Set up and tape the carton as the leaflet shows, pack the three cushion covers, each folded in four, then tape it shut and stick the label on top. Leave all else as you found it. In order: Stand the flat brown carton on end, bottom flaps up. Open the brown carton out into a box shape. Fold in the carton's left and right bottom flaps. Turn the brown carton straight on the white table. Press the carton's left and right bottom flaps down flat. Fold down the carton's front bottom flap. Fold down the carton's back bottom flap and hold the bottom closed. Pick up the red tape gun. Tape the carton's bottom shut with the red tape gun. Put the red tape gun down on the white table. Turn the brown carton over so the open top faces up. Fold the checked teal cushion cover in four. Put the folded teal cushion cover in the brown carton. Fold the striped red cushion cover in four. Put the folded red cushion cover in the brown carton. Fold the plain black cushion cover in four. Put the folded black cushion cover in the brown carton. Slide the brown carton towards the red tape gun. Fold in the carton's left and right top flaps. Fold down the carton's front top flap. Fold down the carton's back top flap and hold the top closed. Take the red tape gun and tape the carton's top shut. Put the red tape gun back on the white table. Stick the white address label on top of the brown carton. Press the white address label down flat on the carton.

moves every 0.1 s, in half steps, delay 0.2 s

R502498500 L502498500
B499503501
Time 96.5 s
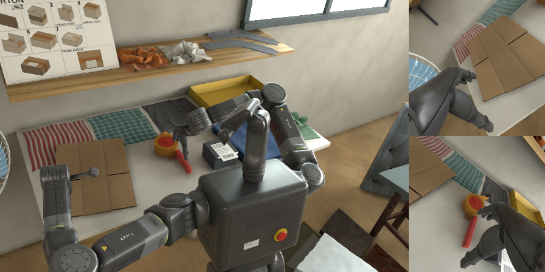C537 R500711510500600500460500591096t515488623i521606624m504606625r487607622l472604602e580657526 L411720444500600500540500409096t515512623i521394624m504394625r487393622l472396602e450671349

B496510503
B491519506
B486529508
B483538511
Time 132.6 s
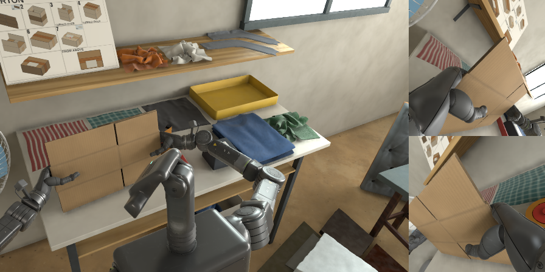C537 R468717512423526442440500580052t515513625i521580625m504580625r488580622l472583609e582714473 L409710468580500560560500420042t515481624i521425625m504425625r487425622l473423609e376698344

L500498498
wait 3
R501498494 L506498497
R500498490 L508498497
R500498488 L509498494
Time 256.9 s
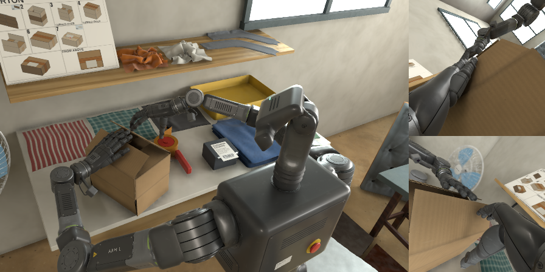C537 R467696510461592493410460483096t515488623i521603625m504606626r488607622l472604602e582669502 L446710483547564561462577449030t556396575i527357596m504347602r482355597l460375583e445702376

R502506498501500496500 Lt501501500
Ri501492502
Ri501494501 Ll501503504
R506506497i502496500 L502500500
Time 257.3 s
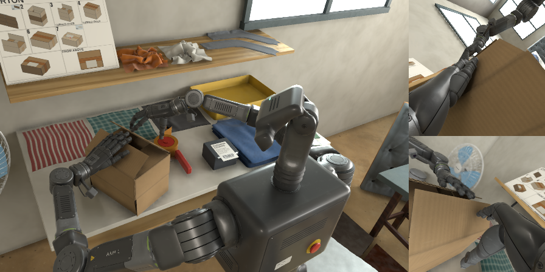C537 R467696510462592493409461484096t515488623i520600626m504606626r488607622l472604602e582668502 L446710481544566561461575447031t557397575i527357596m504347602r482355597l460375583e444701372

R514506489i502497500 L500500498t503501500
R523506484 L498502498t499499500l500504504
R529504479e528492509 L498500498l500504504
R531502478i502496501 L498500498t497498500l499503503
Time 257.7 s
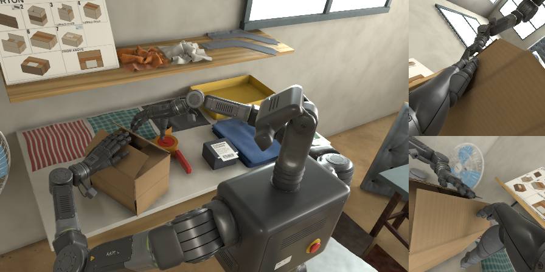C537 R469696509462592494409462484096t515488623i520599625m504606626r488607622l472604602e583668502 L445710481544566561461575447031t559398575i527357596m504347602r482355597l461375583e444701371

R531500478 L495500497l499504504
R529504479i502495502 L495502497t501500500l499504504
R529502479i502495501 L496500499t501500500l499504504
R531502478i502496501 L496500499t499500500
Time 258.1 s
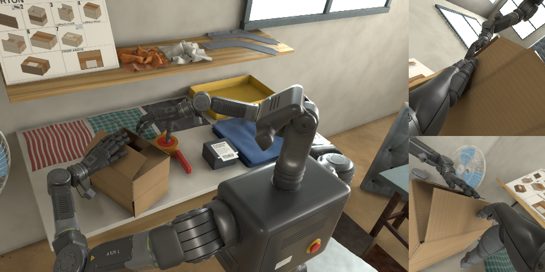C537 R475696505462592494409462484096t515488623i520597626m504606626r488607622l472604602e592667505 L444711480544566561461575447030t557396574i527357596m504347602r482355597l461377585e444700372

R531502478 L496500499l498504503
R529502479 L496500499t498500500l498504503
R529500479 L496500499l498502502
R529500481i501500500 L496500499t498500500
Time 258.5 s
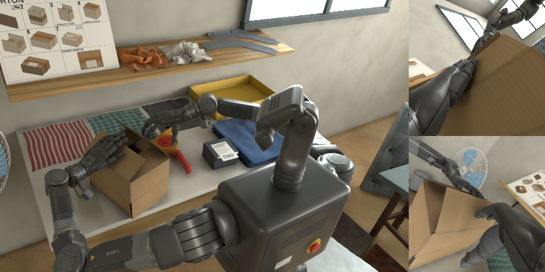C537 R480696502463593494409462484096t515488623i521594627m504606626r488607622l472604602e596666506 L442711480544566561461575447030t556396574i527357596m504347602r482355597l460379586e444700372

R529500481i501501500e525490504 L496500499t502501501l500501502
R527498481i501502500 L496500499
R527496483 L495500497
R527498483i501502499 L495502497t500500501i500500501l500501501
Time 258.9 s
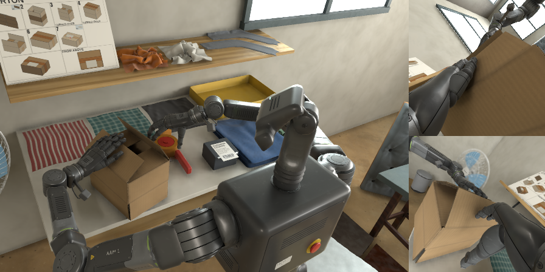C537 R486696497463593494409462484096t515488623i521594627m504606626r488607622l472604602e604665507 L441711479544566561461575447030t557397574i527356596m504347602r482355597l460379587e444700372

R518498489i501502499 Lt498499501l501500500
Ri500503499 Lt496499501i499502503l500500499
Lt497499501r500501501l500499499
Lt498499501l500499499
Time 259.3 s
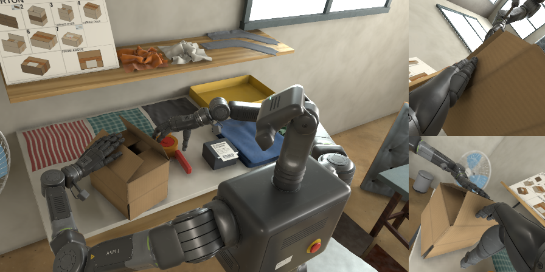C537 R490696495463593494409463483096t515488623i522596626m504606626r488607622l472604602e607664507 L440711479544566561461575447031t557396574i527355595m504347602r483354596l460379587e444700372

Lr500502502l500499499
R499502496i499501500 Lt497499500i499503504l500499499
R497506492 Lt500500501
R496510491 Li499504504
R496512491i500499500 Lt501500500i499505505r499501502
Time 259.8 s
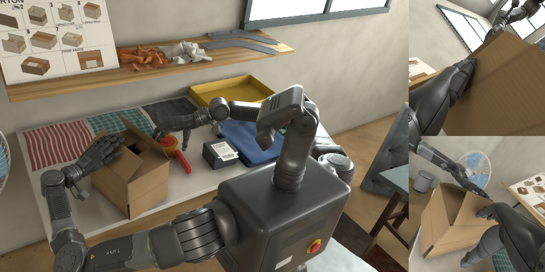C537 R490696495463593494409463483096t515488623i521597626m504606626r488607622l472604602e607664507 L440711479544566561461575447030t554395575i527355595m504347602r483355597l460378586e444700372

R496512489i501499500 Lt501500499
R496512489 Lt499500499i499502502
Ri502498501 Lr500501500
Ri502497501 Lt501500500
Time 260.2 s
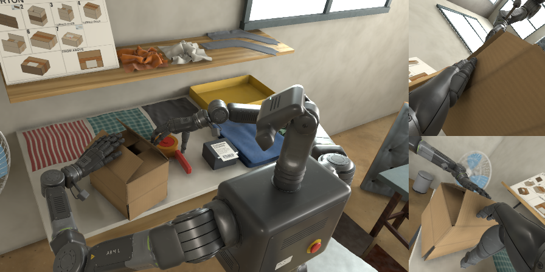C537 R489698493462592494409462484096t515488623i519598626m504606626r488607622l472604602e606665507 L440711479544566561461575447029t555396574i527357598m504347602r482355598l460377585e444700372

hold
Ri502498500 Lt499500500i499502502r500501501
L502500500498500500500t501501500
R504504499i502497501 L501500492494498503500
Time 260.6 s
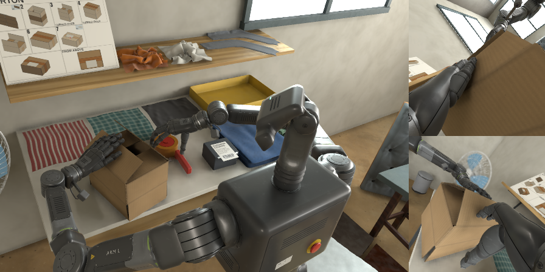C537 R488698493462592494409461484096t515488623i520598626m504606626r488607622l472604602e606666507 L440711479544566561461575447029t555396574i527357597m504347602r482356597l460377585e444700372

R504502501i503497501 L497500484493496505500t500500501i499502503r501501502
R505498503 L496500480491496506500t501500501i499501502e487482474
R507496503i502497501 L494502481489496506500t500500501r501501502
R507492503 L494502481489496508500t501501500
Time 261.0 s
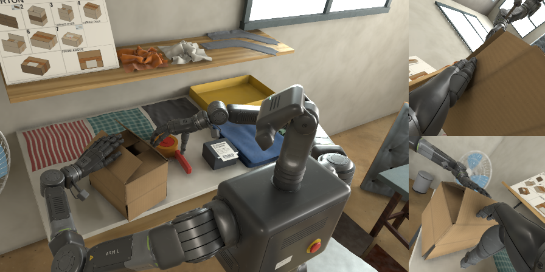C537 R489699493462592493409462484096t515488623i521597626m504606626r488607622l472604602e606666507 L439711478542568560461573445029t555396574i526357596m504347602r482355597l460377585e443699370

R505490503i499505499 L496504480489496508500t502501500
R505490503i498510498 L496504478489496508500t501500500i500503503r500504504
R505488503i499509497 L496504478487496506500i501503503
R504488501i499505498 L500504480487494508500i501503503r500503503
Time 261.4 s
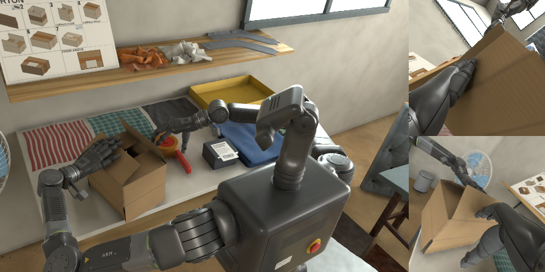C537 R489698494463593494409463483096t515488623i522598626m504606626r488607622l472604602e607665507 L437712473537575556459567438031t556396574i526355596m504347602r483354596l460377585e441694364

R504488499i500503499 L503504481485494509500t501500500i501503503r500503502
R502486498498500502500 L503504483485494509500t499500500
R501486496499498506500 L503502485485494509500t501500500
R501488494497498509500 L503504485485494509500t499500500i501503503r500503503
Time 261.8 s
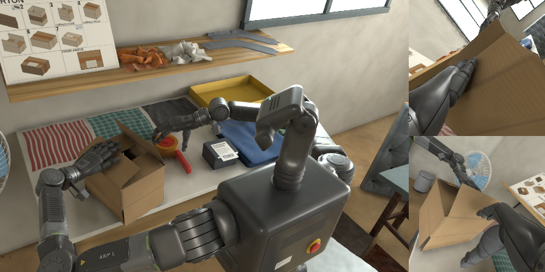C537 R490695494463593493409463483096t515488623i521603625m504606626r488607622l472604602e607664507 L437712469530581550458558430030t557397574i526357597m504347602r483355596l460377585e439690359

R501486492498498511500 L504506487485494509500r500504505
R498484488498498513500 L506506487485494509500t499500500i501503503
R498486486497496515500 L506506489485496509500i501503503r500503504
R498486486497496515500e508510499 L506504491485496507500i501502503r500503504
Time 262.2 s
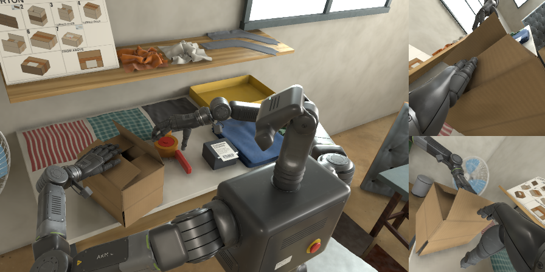C537 R489693493457590492412456483096t515488623i521606624m504606626r488607622l472604602e608666507 L437713466523587543458549423029t556396574i526358598m504347602r482355597l460377585e438686356

R498488488496496513500 L507504493485496507500
R501492492497498509500 Li501500501
Li501499499r501503503
R502496500 L504500497498500500500
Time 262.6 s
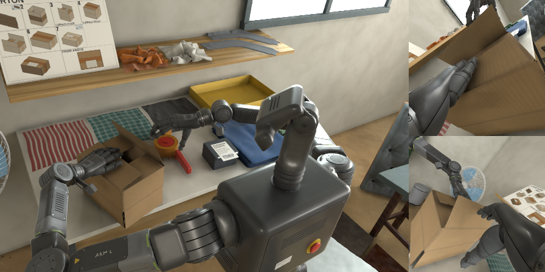C537 R488690490450586489416448481096t515488623i521606624m504606626r488607621l472604602e609668506 L437714465518592536459540418029t556396574i527359600m504347602r482355597l460377585e437683355

hold
Li500499499
L504500501r501503504
R505498505500502500500 L506500509498502500500i499499499
R508498511500504500500 L507500517498504500500r501503504
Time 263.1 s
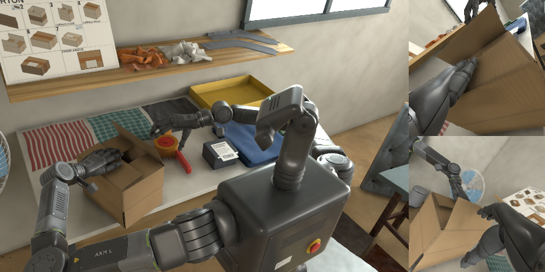C537 R487690490448585488417447482096t515488623i521606624m504606626r488607622l472604602e609669506 L437714465517592535459539418030t556396574i528357597m504347602r482355597l460377585e437683355

R511498514502504500500 L508502521498506500500
R510498512500504500500 L508500523498506500500
R510498512500504500500 L508500523r500502502
R510500512500506500500 L506500523498504500500
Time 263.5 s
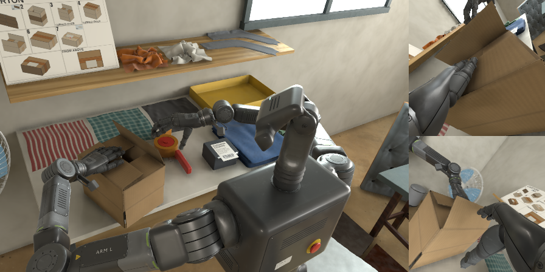C537 R489690492448585490417447483096t515488623i521606624m504606626r488607622l472604602e611668506 L438715468518592534457539419030t556396574i527356597m504347602r483356598l460377585e437684359

R511498514 L506500523498506500500
R511498514500504500500 L508500523498506500500r499501501
R510498512500506500500 L508500523498504500500
R510498512 L508500523498504500500r499500500l501501501
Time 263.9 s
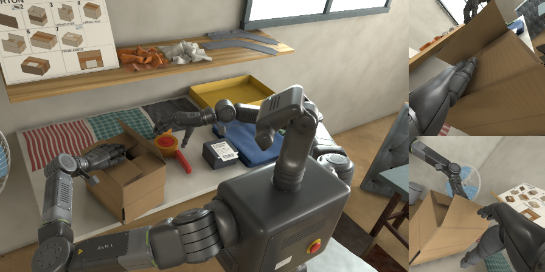C537 R490690496448585492416447487096t515488623i521606624m504606626r488607622l472604602e613668506 L439715473520592533454539420030t556396574i527356597m504347602r483356599l460377585e437686366

R510498512500504502500 L506500521498506502500
R508498513500506502500 L506500521498506502500t499499500
R508498513500506500500 L508500523498504500500
R510496512500504500500 L508500523498504500500t500500501
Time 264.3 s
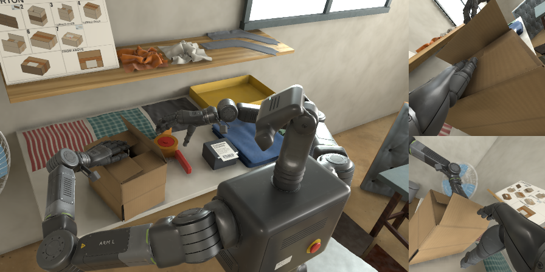C537 R492690499447585494416447490096t515488623i521606624m504606626r488607622l472604602e615668506 L439715478520592533451539422030t556396574i527356597m504347602r482356598l460377585e437687372

R510498512500504500500 L506500523500506500500r499500500
R508498511500504500500 L506500521t501501500
R505498507 L506498513498502500500l500501502e499492518
R505498503 Lt500500501
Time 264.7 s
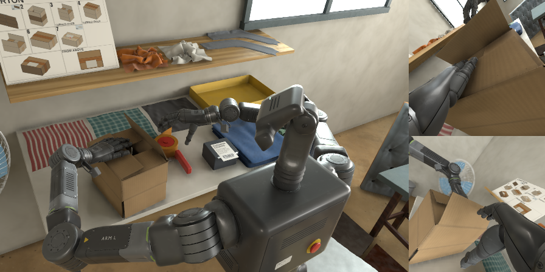C537 R493690501447585495415447493096t515488623i521606624m504606626r488607622l472604602e617667506 L440715483522592533448539424030t556396574i527356597m504347602r482356598l461377585e438688378

L502500500
L502500500l500501501
Lt499500500r501500500
R494498499500498502500
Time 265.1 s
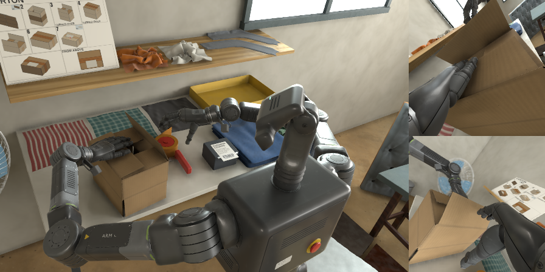C537 R494690502447585496415447493096t515488623i521606624m504606626r488607622l472604602e617667506 L440715483522592532448539424030t556396574i527356597m504347602r482355598l460377585e438687379

R486498499501496504500 L502502500l499500500
R481498495499494504500 Lt499499501l499501501
R481498495499494504500 L502502500l500502502
R483498495500496502500 Lt499500501
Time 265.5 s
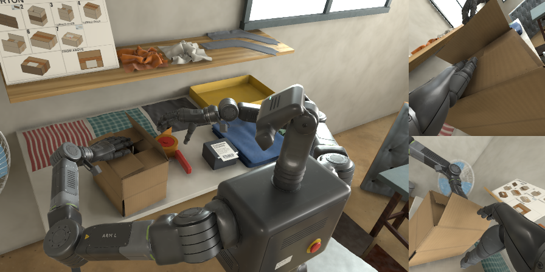C537 R491690502446584494417445491096t515488623i521606624m504606626r488607622l472604602e614669506 L440715483522592532448539424030t556396574i527356597m504347602r483355597l460376584e438687379

R484498493500496502500 L502502500t495499501l500501501
R484498491500496502500 Ll500502501
R484500493 Lt499500501
R484498491500498500500 Lt503501501l500502502
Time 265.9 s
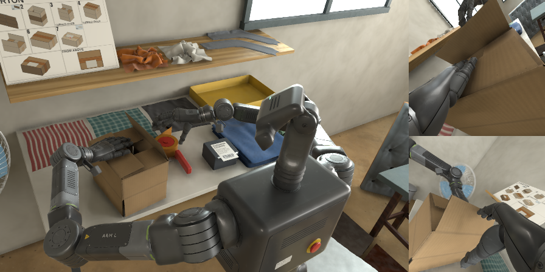C537 R487690500445583492418444488096t515488623i521606624m504606626r488607622l472604602e611670506 L440716483522592532448539424029t554395574i527356597m504347602r483355598l460377584e438687379

R486498490
R485500486e480492502 Lt503501500l500503504
R487502486500500498500e484488503 Ll499502503
R487502486
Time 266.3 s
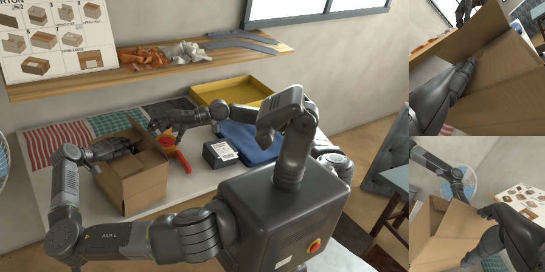C537 R483690498445583491418444487096t515488623i521606624m504606626r488607622l472604602e607670506 L440716484522592532448539424029t555396574i527356597m504347602r483355598l460377585e438687379

R487502486502500498500 Lt502501500
R487504484501500496500 Lt502501500
R489506484501500494500 Lt501501500l500501501
R489508484501500494500 L504500499t500500501l501501501
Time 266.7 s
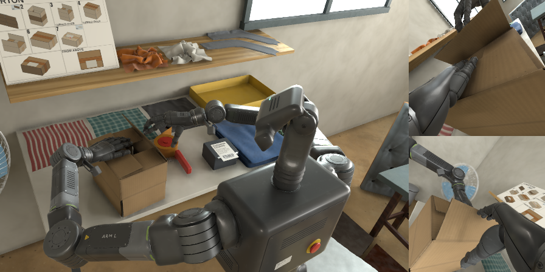C537 R480691496447584492417446487096t515488623i521605624m504606626r488607622l472604602e603668506 L440716483522592532448539424030t557397574i527356597m504347602r483355598l459377586e438688379

R489506486503500493500i501501500
R489508486503500491500
R491510485503500491500 Lt499500501
R496506489501498494500i502501500
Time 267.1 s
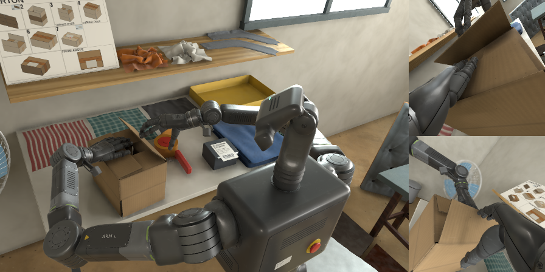C537 R477693493451587493414451487096t515488623i520606624m504606626r488607622l472604602e599666506 L440716483522592532448539424030t557397574i527356597m504347602r483355598l460377585e438688378

R499502496
hold
Ll501501501
R501500496
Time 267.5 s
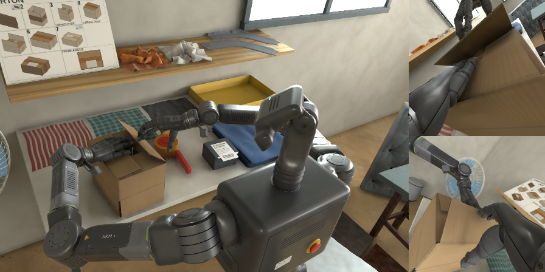C537 R477694492453588493413453487096t515488623i521607624m504606626r488607622l472604602e598666506 L440716483522592532448539424030t557397575i527356597m504347602r483355598l460377585e438688378

R500504490501504496500 Lt500500499
R499506482503506491500i502499500
R498508476502506489500e484476499 Lt499500500
R497508474502506487500i502498501
R498508476502508487500 Ll500501502
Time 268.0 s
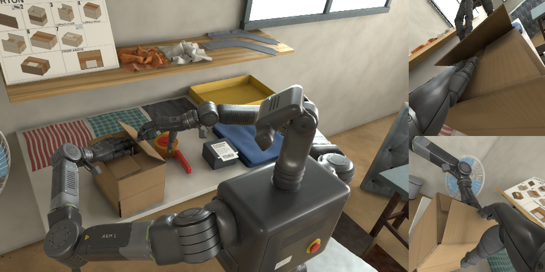C537 R476695490456590495411455489096t515488623i521607624m504606626r488607622l472604602e596663506 L440716483522592532448539424030t556396574i527356597m504347602r483355598l461377585e438688378

R498510478500508490500
R501506486501504494500m500500499 Lt499500500
R503504493 Ll499501501
Ri502498501
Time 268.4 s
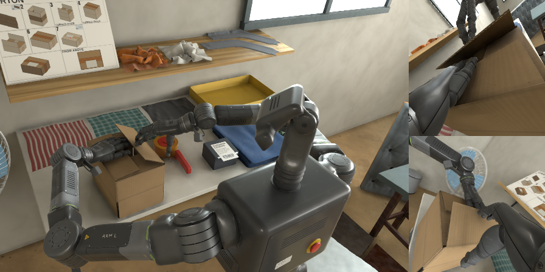C537 R475696486461592497408461494096t515488623i521606624m504607626r488607622l472604602e593661506 L440716483522592532448539424030t556396574i527356597m504347602r483355598l461377585e438687379

Lt499499501l499502502
Ll499501501
Ri502497501 L495498495l499501500
L488498488t501500500
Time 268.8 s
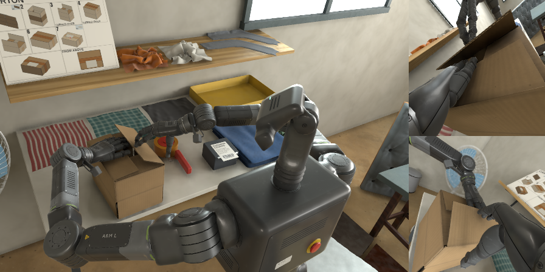C537 R476696486462592498408462495096t515488623i521607624m504606625r488607622l472604602e593661506 L441716483522592532448539424030t555396574i527356597m504347602r483355598l460377585e438687379

Ri502496502 L483498485t501500500l500502502
L481498485
Ri501494502 L483498485t502501501l500503503
L483498485t501501501l500502502
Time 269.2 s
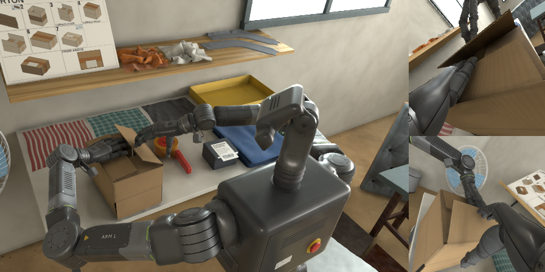C537 R476696485462592498408462494096t515488623i522608623m504606625r488607622l472604602e593661505 L438716481522592532448539424029t556396574i527356597m504347602r483355598l460377584e438687378

L483498485t501501501l500502502
Ri500499500 L483498485t499500500r499501501
Ri500501500 L483498485t501500500
Ri500502499 L485498484t499500500l500501501
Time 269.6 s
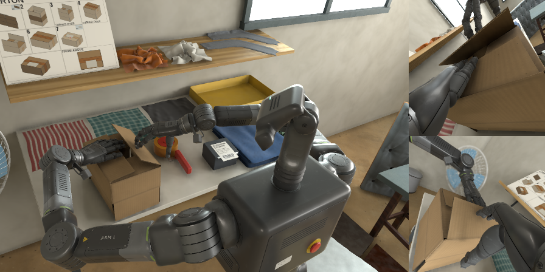C537 R476696485462592498408462494096t515488623i522602626m504606625r488607622l472604602e593661505 L433715478522592532448539424030t557397575i527356597m504347602r483355597l460378586e437686376

Ri500503499 L492500489
hold
Ri499503499 Lt499500500
L502500500l501501502
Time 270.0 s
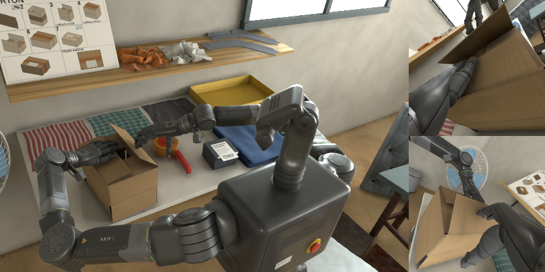C537 R476696485462592498408462494096t515488623i522604625m504606625r488607622l472604602e593661505 L431715476522592532448539424030t556396574i527356597m504347602r482354597l460378586e437686375

Lt501500500
Ri500501499 Lt502501500r500502502
L504500501t501500500l501501501
R507500505 L509500504t499500501r500502502
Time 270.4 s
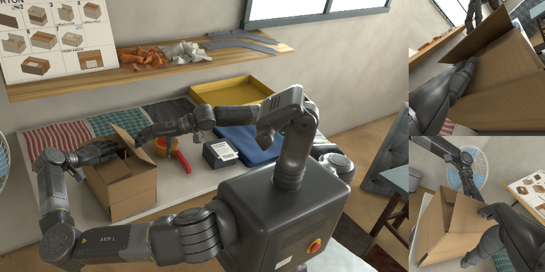C537 R476696485462592498408462494096t515488623i521606624m504606625r488607622l472604602e593661505 L431715476522592532448539424030t556396574i527356597m504347602r482354597l460378586e437686375

R514500510 L516500509
R523500516 L525500516r500502502l500500501
R528500521500498498500i501503499 L532500521t499500500r500502502
R531500525 L535500524r500500501l500500501
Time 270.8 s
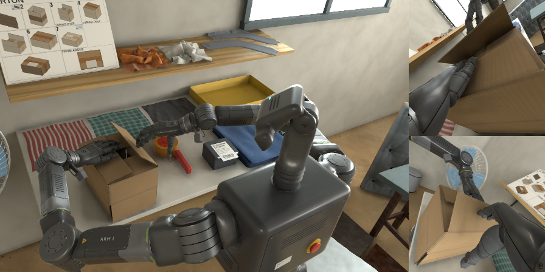C537 R477696487462592498408462494096t515488623i521604625m504606625r488607622l472604602e594661506 L432715477522592532448539424030t556396575i527356597m504347602r483356597l460378586e437686375

R531498525i501504498 L535500524r500499499
R531496523500498500500 L535500522500498500500r500499499e500500510
R531496523i500502499e527492503 L535500522r500499499
R531496525i500502499 L533498523
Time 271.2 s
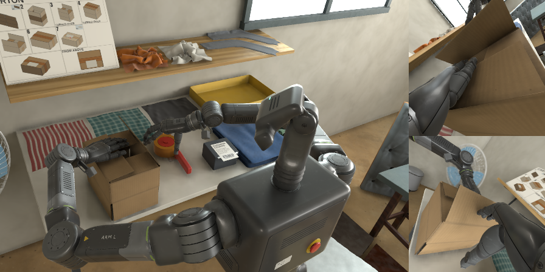C537 R484697493463593497408463493096t515488623i521604625m504606625r488607622l472604602e602661507 L439715483522592532449539423030t555396575i527356597m504347602r483356598l460377586e438687378

R531498525i500502499 L535498524498500500500l501500500
R531498523500498500500 L535498522
R529498523 L532500521
R524498518 L526500518l500500499
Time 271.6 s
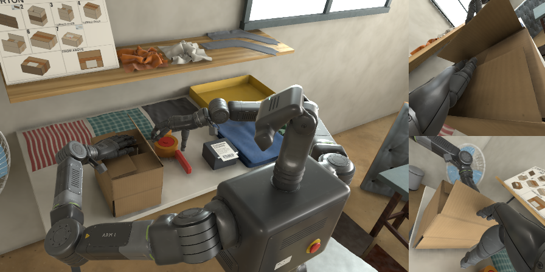C537 R490697498463593497408462492096t515488623i521602626m504606625r488607622l472604602e608661507 L445715487521592532449539423030t555396575i527356597m504347602r482355598l460377586e439688381

R519498513 L519498513l500500499
L513498506l500500499
R504498501 Ll500500498
Ll500499497
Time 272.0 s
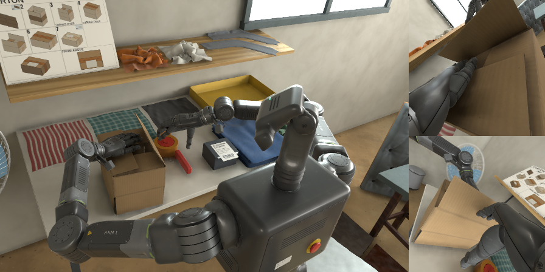C537 R494697501463593497408462492096t515488623i521601626m504606625r488607622l472604602e612661507 L449715490521592532450539423030t555396575i527356597m504347602r482355598l460378586e439688383

Ll500499496
Ll500498495
R500496500 L502492500l500498495
R496494503500498500500 L500482500t502500500l500500498
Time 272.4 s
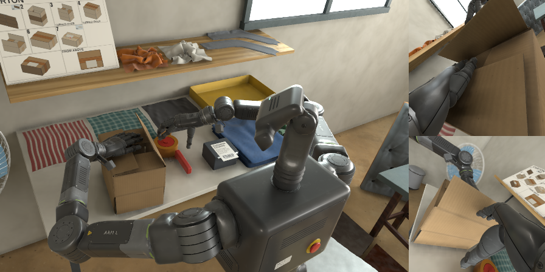C537 R494697501463593497408463492096t515488623i521601626m504606625r488607622l472604602e612661507 L449715490522592532449539423030t555396575i527356597m504347602r482355598l460376583e439688383

R491490506 L498470498500498502500l500501502
R489490508502498498500 L495462495t500499500l500502504
R487488506 L493460493l500501504
R487486506500498500500 L490460490t499500500l500499500
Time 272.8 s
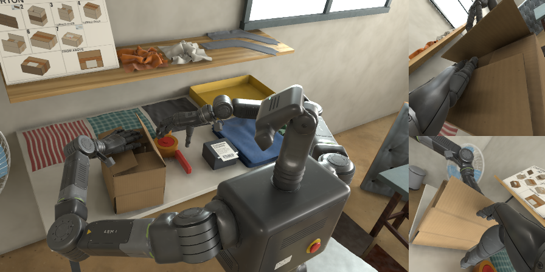C537 R492696502463593496408463491096t515488623i521601626m504606625r488607622l472604602e610661507 L448711490521592532450538423030t557396574i527356597m504347602r482355598l460376582e439687383

R487486508500496500500 L487462484t499500500l501501501
R487486508 L486468478l501501502
R487488506500498498500 L489478472
R487486506 L492484465l500501501e491486471
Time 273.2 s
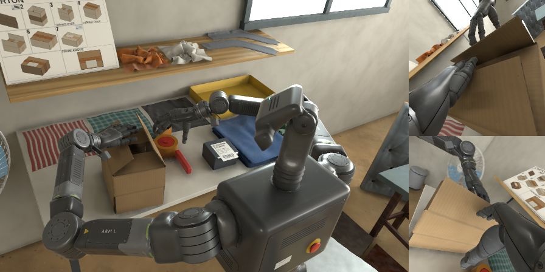C537 R488693504464593496407464489096t515488623i521601626m504606625r488607622l472604602e606661507 L445703487521592532450538422030t555396574i527356597m504347602r482355598l460376584e437683381

R487486506500498500500 L495488462l500500499
R489488508502498500500 L499490460l500500499
R489490508502498500500 L503496461
R487486508500498500500 L507498460l500500501
